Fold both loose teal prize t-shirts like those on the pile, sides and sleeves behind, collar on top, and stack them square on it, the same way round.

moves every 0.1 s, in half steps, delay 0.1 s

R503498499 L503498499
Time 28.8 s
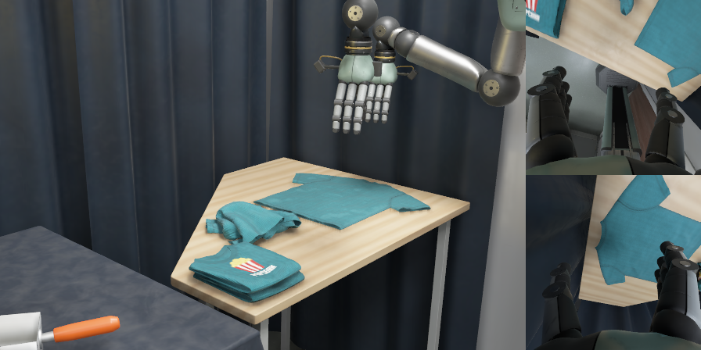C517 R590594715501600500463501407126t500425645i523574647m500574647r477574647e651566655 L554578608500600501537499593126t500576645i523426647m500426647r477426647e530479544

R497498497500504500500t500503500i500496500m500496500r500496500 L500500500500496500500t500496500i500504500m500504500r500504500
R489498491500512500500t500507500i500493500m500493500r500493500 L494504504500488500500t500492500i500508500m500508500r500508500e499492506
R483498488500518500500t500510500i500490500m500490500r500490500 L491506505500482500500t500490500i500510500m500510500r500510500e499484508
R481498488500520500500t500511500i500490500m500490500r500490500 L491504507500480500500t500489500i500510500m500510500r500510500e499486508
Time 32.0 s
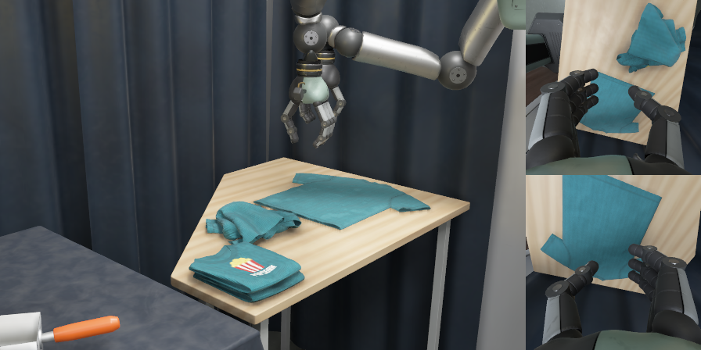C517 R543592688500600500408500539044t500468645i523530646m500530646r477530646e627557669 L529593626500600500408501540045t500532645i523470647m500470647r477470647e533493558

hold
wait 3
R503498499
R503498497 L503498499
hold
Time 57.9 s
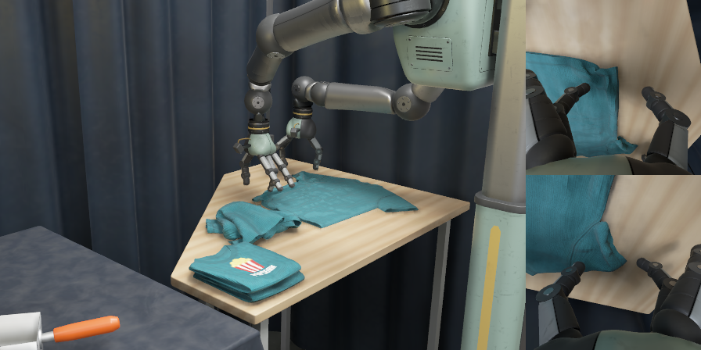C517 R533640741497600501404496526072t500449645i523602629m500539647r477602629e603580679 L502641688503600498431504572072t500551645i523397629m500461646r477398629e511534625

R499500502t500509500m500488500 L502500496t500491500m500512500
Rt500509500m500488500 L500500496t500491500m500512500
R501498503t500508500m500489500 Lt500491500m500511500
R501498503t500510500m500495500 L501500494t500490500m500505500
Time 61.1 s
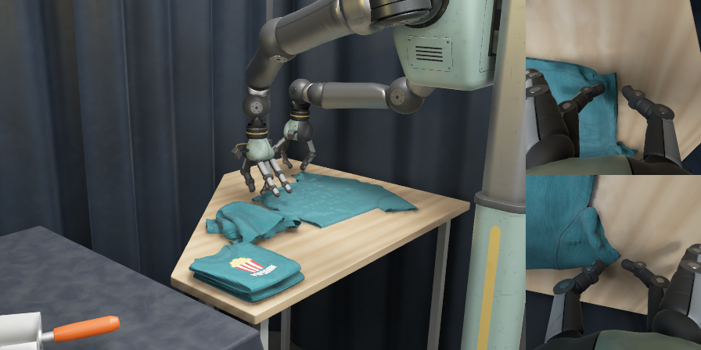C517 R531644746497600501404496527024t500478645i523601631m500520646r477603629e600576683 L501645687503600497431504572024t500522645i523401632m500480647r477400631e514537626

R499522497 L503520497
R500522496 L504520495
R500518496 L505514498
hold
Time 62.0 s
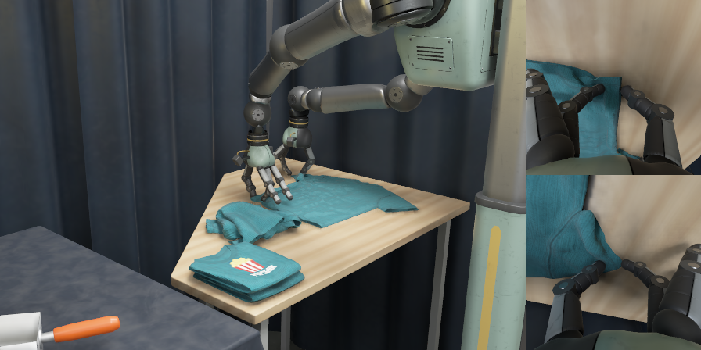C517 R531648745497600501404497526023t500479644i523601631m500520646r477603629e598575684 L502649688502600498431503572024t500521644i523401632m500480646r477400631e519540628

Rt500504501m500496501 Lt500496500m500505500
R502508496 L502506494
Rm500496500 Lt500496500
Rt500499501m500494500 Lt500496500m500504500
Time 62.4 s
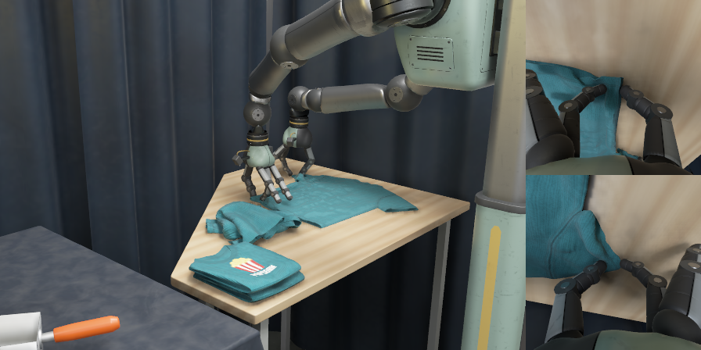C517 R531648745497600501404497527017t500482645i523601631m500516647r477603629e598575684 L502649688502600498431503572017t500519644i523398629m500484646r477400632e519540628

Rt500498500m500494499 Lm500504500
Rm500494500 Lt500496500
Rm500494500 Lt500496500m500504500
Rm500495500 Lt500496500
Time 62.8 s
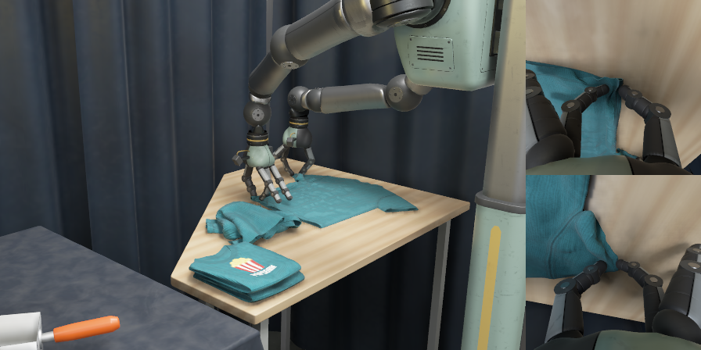C517 R531649745497600501404497527011t500481644i523601631m500510647r477603629e598575684 L501649688502600498431503572012t500516645i523397629m500487646r477400632e519540628

Rt500498501m500494500 Lt500496500m500504500
Rm500494500 Lt500496500
Rm500494500 Lt500496500m500504500
Rm500498499 Lt500496500
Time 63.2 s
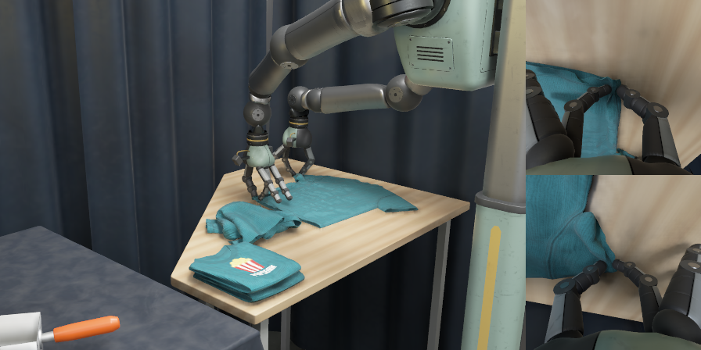C517 R531649745497600501404497527006t500481644i523601631m500504647r477603629e598575684 L502649688502600498431503572006t500514645i523397629m500490646r477400632e519540628

Rt500510497i500500499m500484491r500497502 Lt500496500m500504500
Rt500520492i500497502m500471480r500494505 Lt500496500m500504501
Rt500526487i500495504m500464472r500494505 Lt500496500
Rt500525488i500495504m500466474r500494505 Lt500495500m500501500
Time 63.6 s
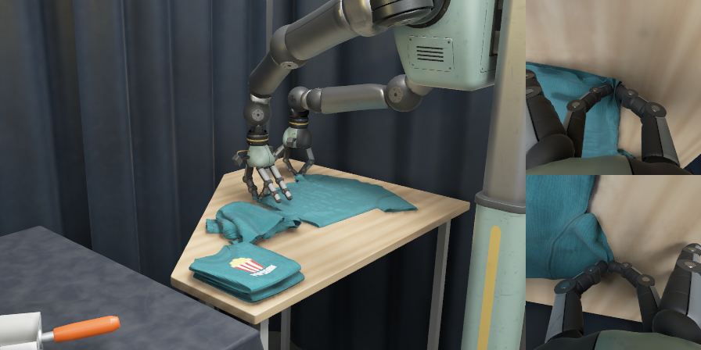C517 R531649745497600501404497527000t500483643i523595636m500500645r477598633e598575684 L502649688502600498431503572001t500512645i523397629m500493647r477400632e519540628

Ri500496503r500494505 Lt500494500m500499500
Ri500497502r500493505
Rr500493505 Lt500493499
Ri500499500r500493504 Lt500493499
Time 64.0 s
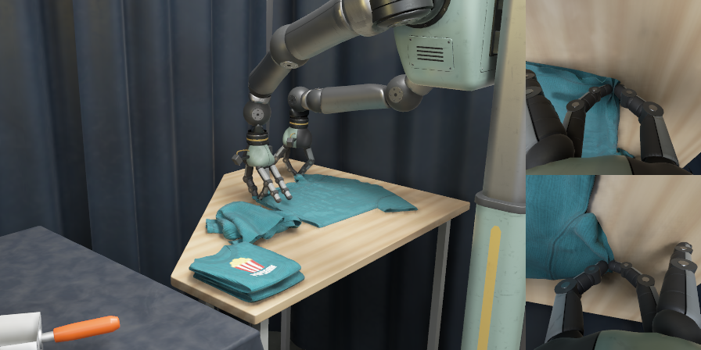C517 R531649745497600501404497527000t500484643i523588641m500500645r477591638e598575684 L501649689502600498431503572001t500510646i523397629m500491647r477400632e519540628

Rr500493504 Lt500492499
Ri500502499r500494504 Lt500492496i500501501m500510496r500498498
Rr500494503 Lt500482490i500504503m500526486r500501500
Lt500473483i500506505m500539474r500503503
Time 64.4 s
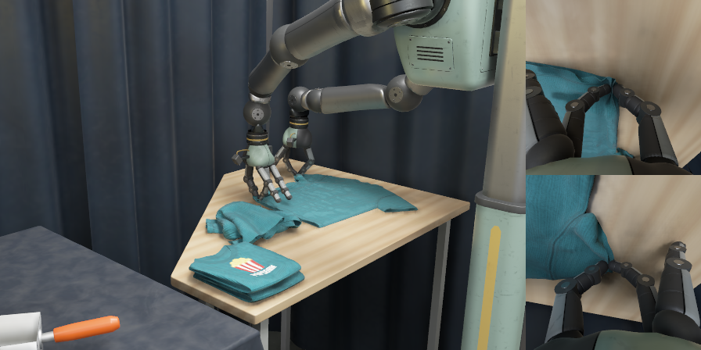C517 R531649745497600501404496527000t500484643i523586642m500500645r477584643e598575684 L501649689502600498431503572000t500508646i523398630m500490647r477401633e519540628

Rr500498501 Lt500471481i500506505m500541471r500505504
Rr500497501 Li500506505m500541472r500505504
Lt500472482i500506505r500505504
Li500507505r500505503
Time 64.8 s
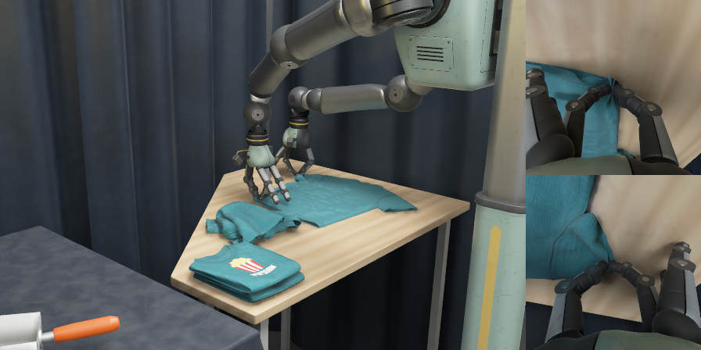C517 R531649745497600501404496527000t500484643i523588641m500500645r477579645e598575684 L501649688502600498431503572000t500507645i523405636m500490646r477407637e519540628

Rr500498501 Li500507505
Li500504503r500503502
Li500504502r500505503
Li500502501r500506503
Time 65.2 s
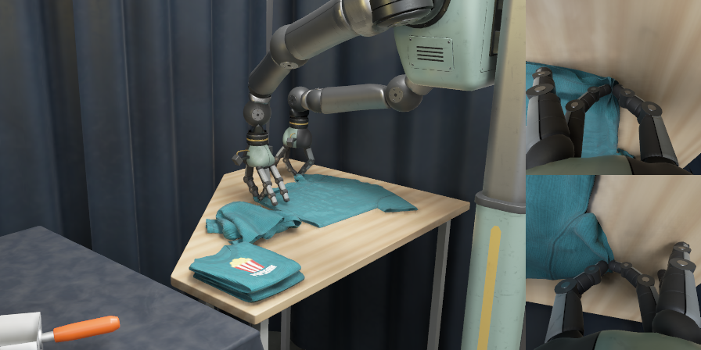C517 R531649745497600501404496527000t500484643i523588641m500500645r477577645e598575684 L501649688502600498431503572000t500507645i523412640m500490646r477412640e519540628

Lr500504502
Li500503502r500503502
Lr500504502
Lr500503502
Li500501500r500501500
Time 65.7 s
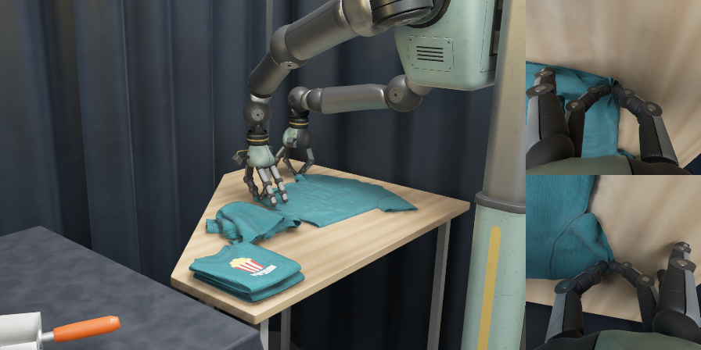C517 R531649745497600501404496527000t500484643i523588641m500500645r477577645e598575684 L501649688502600498431503572000t500507645i523415643m500490646r477418644e519540628

Li500499499r500501500
Li500500499
Li500502501r500502501
R502500496 L507504490i500504502r500503501
R504490495498504499500 L507496490500500500500i500505502
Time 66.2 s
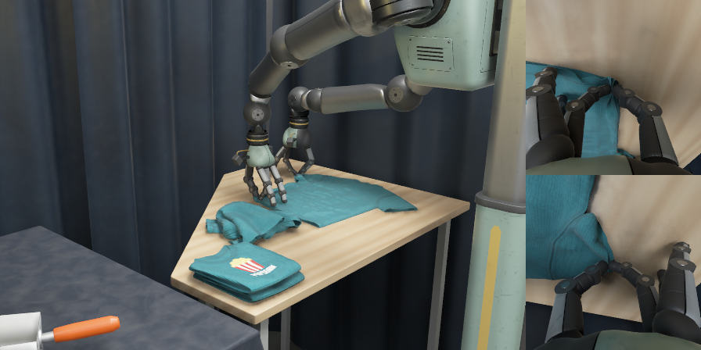C517 R531649745497600501404496527000t500484643i523588641m500500645r477577645e599575684 L501649688502600498431503572000t500508645i523417643m500490646r477420644e518540628

R506478492499508497500 L507488490i500503501
R507468490499510497500 L504476491501500503500i500503501
R508464491499510497500 L503470493503500503500
R508468492499510497500 L502474494
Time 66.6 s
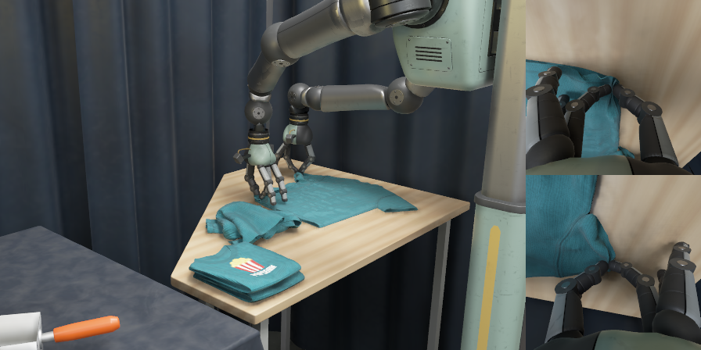C517 R532644744498600500405498532000t500484643i523588641m500500645r477577645e600577683 L502646687501600499431501572000t500508645i523421645m500490646r477423645e511536624

R505478493499508497500 L502482494502500501500
R502488496
hold
R501498498
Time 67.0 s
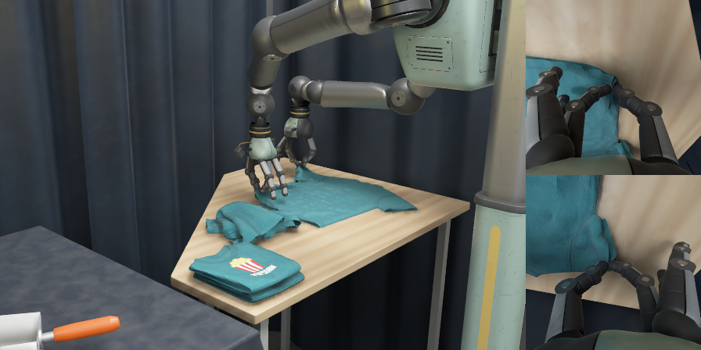C517 R533640743500600500407500536000t500484643i523588641m500500645r477577645e600577683 L502643687500600500431500572000t500508645i523422645m500490646r477423645e509535622

hold
hold
R508488491502506501500 L504496495
R517478481503512503500 L508494492500502500500
R523474477503514503500 L507494490
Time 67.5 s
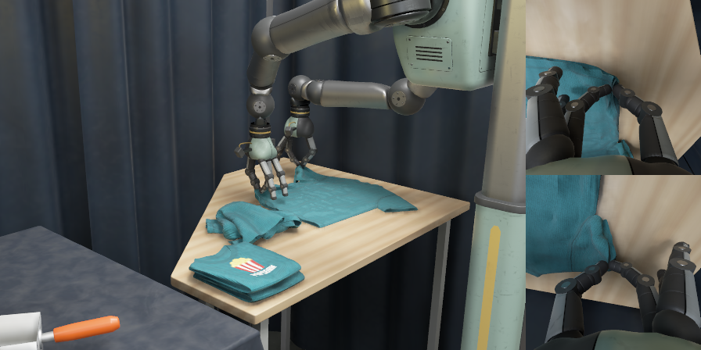C517 R534639742499600501408499539000t500484643i523588641m500500645r477577645e603580680 L503643687500600500431500572000t500508645i523422645m500490646r477423645e508534622

R523474477503514503500 L507494488
R526476476503516503500 L507494488
R528480471503518503500 L509496489
R532484466501520503500 L510496487500502500500
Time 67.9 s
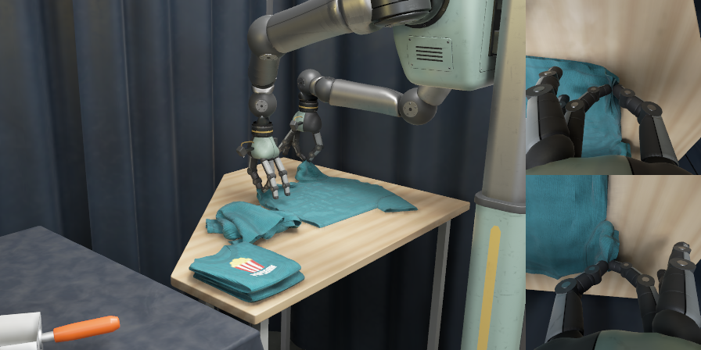C517 R538634738497600503412496548000t500484643i523588641m500500645r477577646e608584677 L504642685500600500431500573000t500508645i523422645m500490646r477423645e506534620

R536486461501522503500 L510496487
R541488457502524505500 L510496487
R542492453500526504500m500466473 L513498486
R545494452500526504500 L513500484
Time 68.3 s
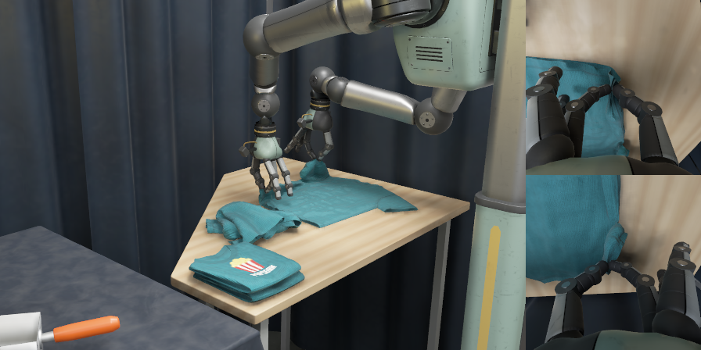C517 R546631730494600506422492562000t500484643i523588641m500500645r477577645e618589672 L506642683500600500432500573000t500508645i523422645m500490646r477423645e504534618

R544496454500526504500 L513502486
R543506456500526504500e555512484 L513504486
R541514457500524504500 L513504486
R538518458500522504500 L510504487
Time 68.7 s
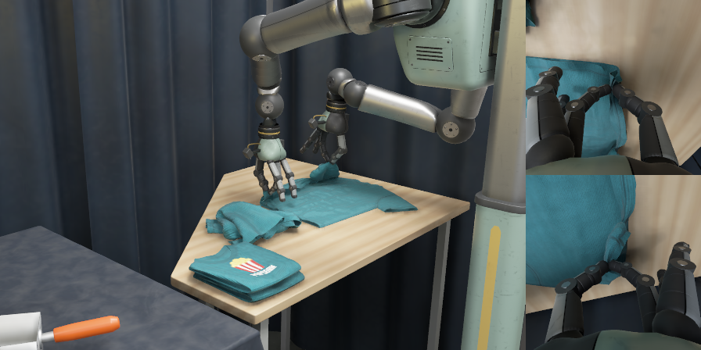C517 R556632719491599508438488578000t500484643i523588641m500500645r477577646e634594665 L509642680500600500432500573000t500508645i523422645m500490646r477423645e502534615

R536522461501522503500 L509504489
R531524468501520503500 L507506488
R525526474498518504500 L507506490
R521528476500516504500 L506506492
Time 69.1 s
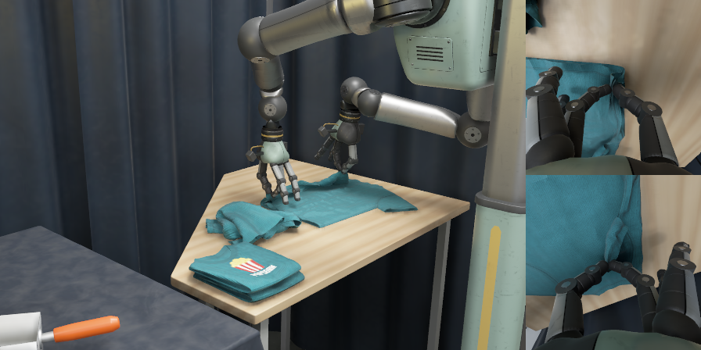C517 R563637711489599510452486587000t500484643i523588641m500500645r477577646e644595659 L511644678500600500432500573000t500508645i523422645m500490646r477423645e501535614

R517526481501514503500 L506506492
R514528482501514503500 L506506492
R513528484501512503500 L504506495
R508516491501506503500
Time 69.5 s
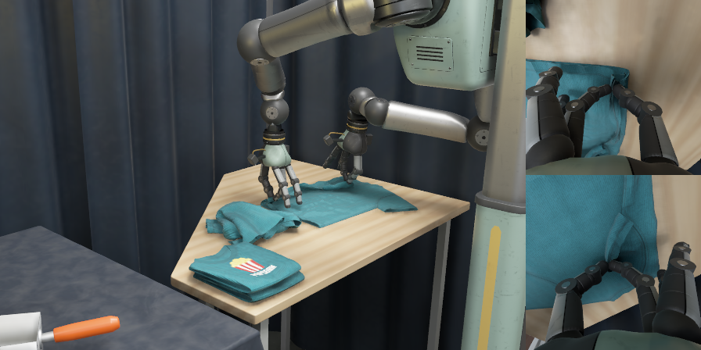C517 R567643707488599511462485591000t500484643i523588641m500500645r477577646e647595653 L512645676500600500432500573000t500508645i523422645m500490646r477423645e501536613

hold
hold
hold
L502498496
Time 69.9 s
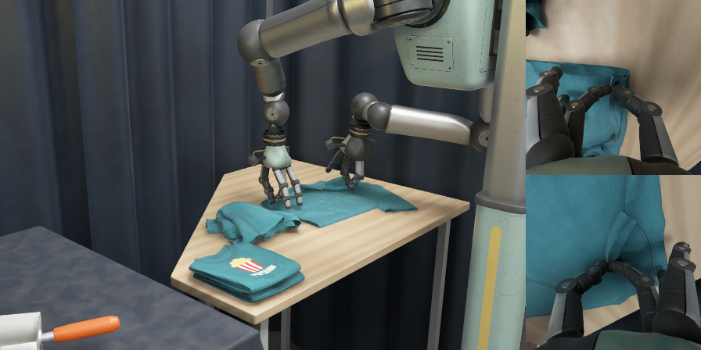C517 R567645706487598512464484592000t500484643i523588641m500500645r477577646e647595652 L512646676500600500432500573000t500508645i523422645m500490646r477423645e501537613

hold
hold
hold
hold
R506500496 L506500492
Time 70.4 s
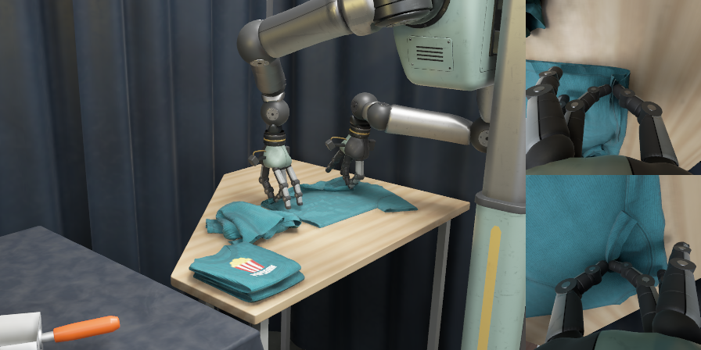C517 R567645706487598512464484592000t500484643i523588641m500500645r477577646e647595652 L512646676500600500432500573000t500508645i523422645m500490646r477423645e501537613

R513502495 L511500485
R518502493 L511500479
R517502492 L511500481
R509502495 L507500488
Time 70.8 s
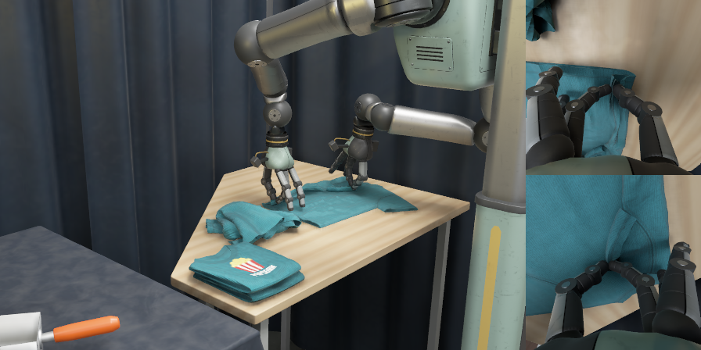C517 R570645705487598512464484592000t500484643i523588641m500500645r477577646e650595649 L514646673500600500432500573000t500508645i523422645m500490646r477423645e499537611

R503500497
hold
hold
hold
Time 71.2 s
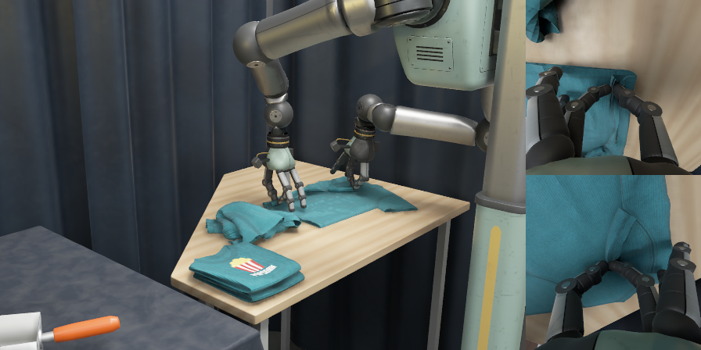C517 R571646705487598512464484592000t500484643i523588641m500500645r477577646e650595649 L514646672500600500432500573000t500508645i523422645m500490646r477423645e499537610

hold
L500500500
hold
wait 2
R503498493t500521490i500502499m500470477r500503499 L507498494t500475485i500498499m500537476r500497499
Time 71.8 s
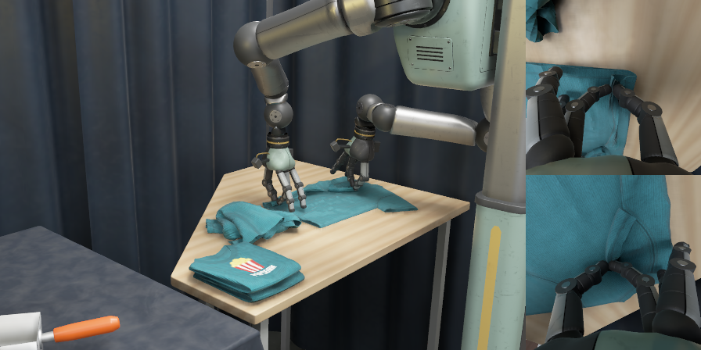C517 R571646705487598512464484592000t500484643i523588641m500500645r477577646e650595649 L514646673500600500432500573000t500508645i523422645m500490646r477423645e499537610

R506498485t500511496i500507495m500488491r500512493 L511498490502502501500t500490493i500489494m500520489r500488494
R510500482t500499501i500512490m500511500r500519488 L513498486t500507498i500486492m500498498r500481489
R510498482t500494502m500520502r500515490 L515498485500500500500t500514499i500482489m500490500r500482488
R508498482t500492502i500509492m500521502r500513491 L516498483t500515500i500484489m500487501r500487491
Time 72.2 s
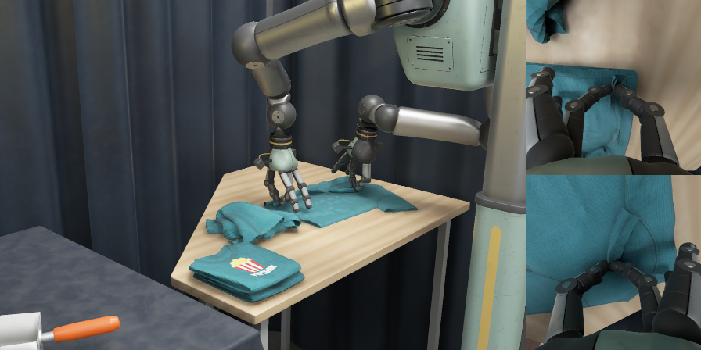C517 R572646702487598512463484592006t500484643i523597634m500507645r477593636e653595648 L517646670500600500432500574005t500512644i523409638m500489645r477407636e498537609

R509500480m500514502r500508494 L517498481t500511501i500489491m500489502r500491493
R510498478t500497501m500505501 L518498479t500505501i500494495m500496501
R510496476500502500500r500504497 L518496479t500501500
R511494479498502499500m500499500 L517492481r500499499
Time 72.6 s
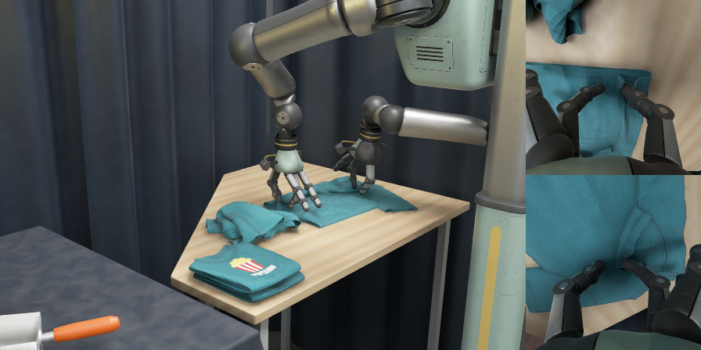C517 R574645697488598512464484592025t500478645i523602629m500521647r477601631e657594648 L521646666500600500432500573025t500522645i523397629m500480647r477398630e496538606

R512490483495504496500 L517488481
R512484483493504495500 L517482481
R511476485493504495500 L519476482
R511470485493506495500 L519474482
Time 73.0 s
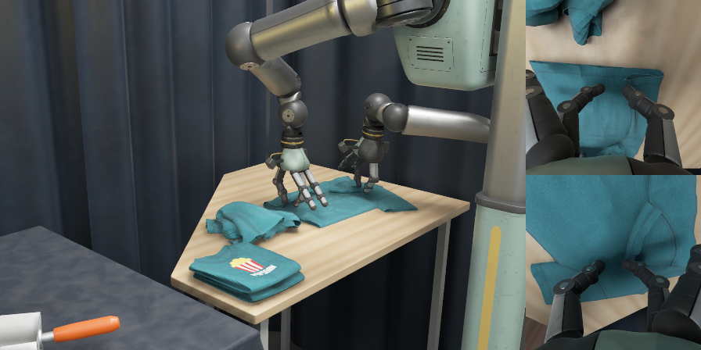C517 R576642694491599508466489594024t500478645i523602629m500520647r477602629e660594653 L524642662500600500432500573024t500522645i523397629m500480647r477399630e494537604

R513472486494506493500 L517476481
R511474485493504495500 L517478481
R513478486495504496500 L516478483
R513480486495506496500 L513480484
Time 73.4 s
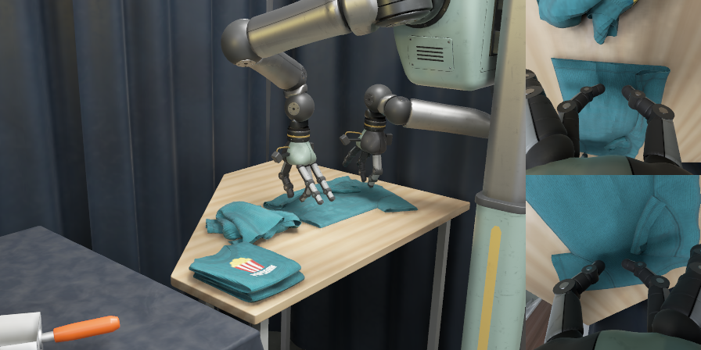C517 R579637691495600505470494595024t500478645i523602629m500520647r477602629e662592660 L528638658500600500432500573024t500522645i523397629m500480647r477399630e492535602

R515482487495506496500 L513480484
R512482488497504497500 L513480486e495482502
R511484490497504497500 L512482488e495474507
R510484491496504498500 L512484488e496478505
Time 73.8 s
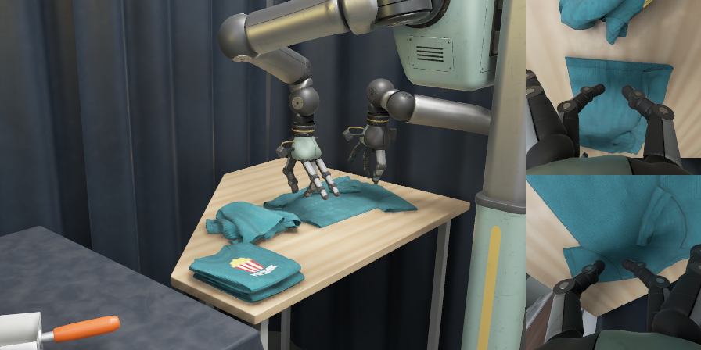C517 R582633688498600502473497596024t500478645i523602629m500520647r477602629e664591663 L530634656500600500432500573024t500522645i523397629m500480647r477399630e491531602

R509486489496504498500 L511484490500500500500e497482503
R508488491499504497500 L509486489e497488501
R509488493499502497500 L508488491
R507494494 L505492493
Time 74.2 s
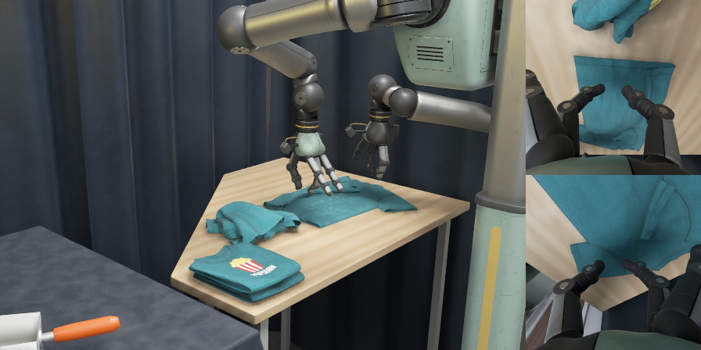C517 R584630687500600501476499597024t500478645i523602629m500520647r477602629e666591665 L532631653500600500432500573024t500522645i523397629m500480647r477399630e490528602

hold
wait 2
L501500498
Re496494500 Le502498501
R501500498e496486494 L501500498e504494502
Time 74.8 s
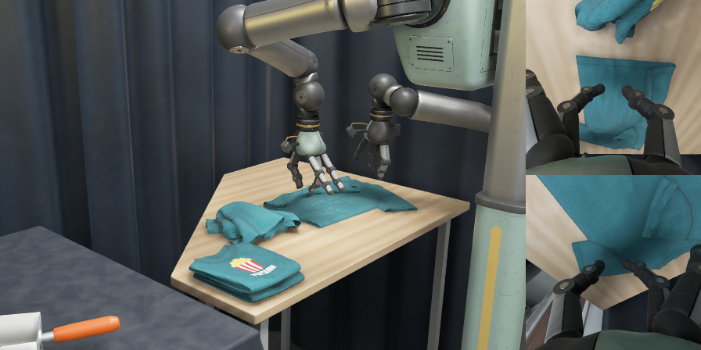C517 R584631686500600500476500597024t500478645i523602629m500520647r477602629e666590665 L532631653500600500432500573024t500522645i523397629m500480647r477399630e490528602

Re496480485 Le506490502
Re494476480 Le507488503
R501500498500502500500e492472477 L501500498e508486501
Re492470473 Le508486501
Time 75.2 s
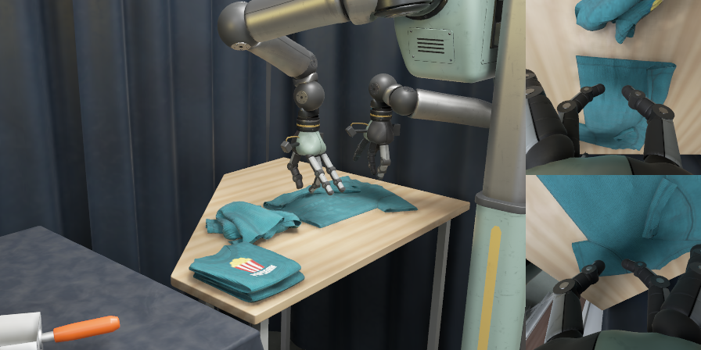C517 R584631687500600500476500597024t500478645i523602629m500520647r477602629e665585661 L532631653500600500432500573024t500522645i523397629m500480647r477399630e491525602

Re491468470 Le508484501
Re490466472 Le510484502
Re490468472 Le510484502
R501498498e490472474 Le508486501
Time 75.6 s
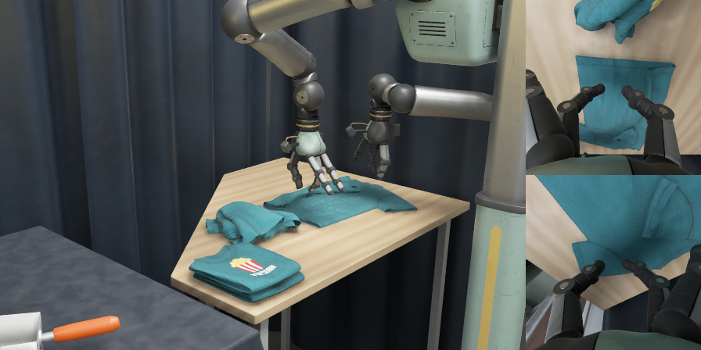C517 R584631687500600500477500597024t500478645i523602629m500520647r477602629e664579656 L532631653500600500432500573024t500522645i523397629m500480647r477399630e493523602

Re492476479 L501498498e506488501
R501496498e493482486 Le506492501
Re495490491 L501496498
hold
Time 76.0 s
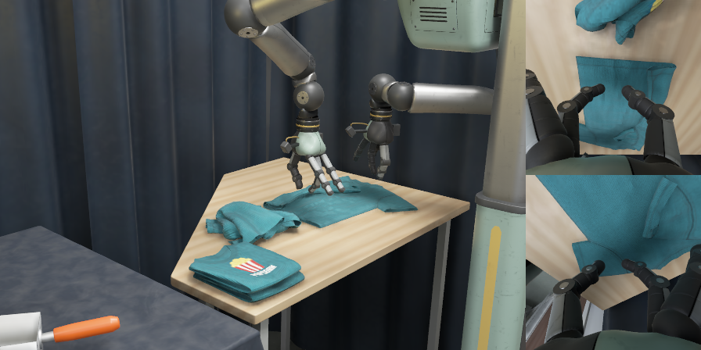C517 R584630686500600500477500597024t500478645i523602629m500520647r477602629e662573650 L532631653500600500432500573024t500522645i523397629m500480647r477399630e494520603

L501498498
hold
hold
R520500485 L511502485
R538502473502500501500 L523506471
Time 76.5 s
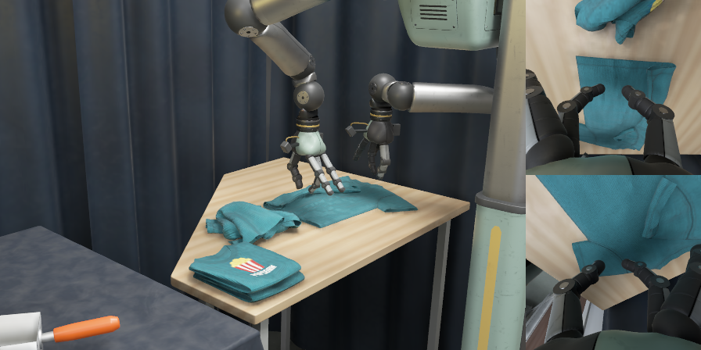C517 R584630686500600500477500597024t500478645i523602629m500520647r477602629e664573650 L532631653500600500432500573024t500522645i523397629m500480647r477399630e494520602

R547506466504502500500 L531510463
R550512461 L532514462
R548520460502502501500 L529522463500502500500
R545528463504502502500 L527530464
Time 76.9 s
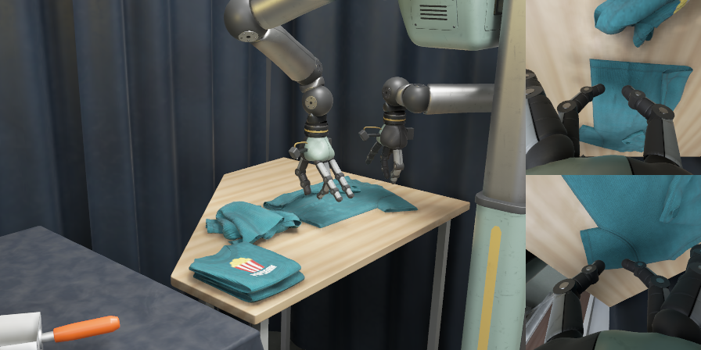C517 R594633678500600502477498597024t500478645i523602629m500520647r477602629e674569643 L539634645500600500432500574024t500522645i523397629m500480647r477399630e494524599

R537534466504502500500 L522534470
R529538469504502500500 L519536476
R517538477 L513536486
R509538484502502501500 L508536491
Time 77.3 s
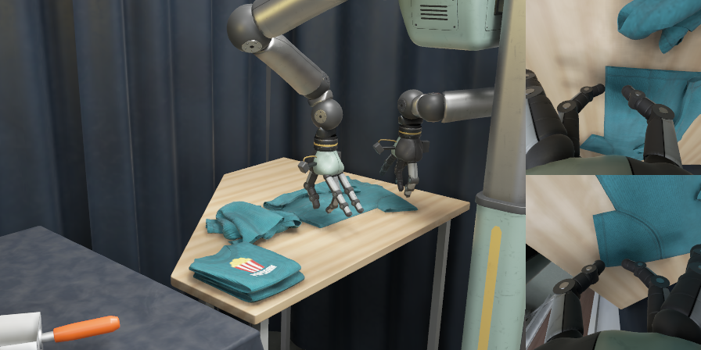C517 R602641671499600504479495598024t500478645i523602629m500520647r477602629e676566629 L543642639500600500433500574024t500522645i523397629m500480647r477399630e497530598

R505540489 L504536495
R502536490 L502532494
R501520494 L501518498
R501506498
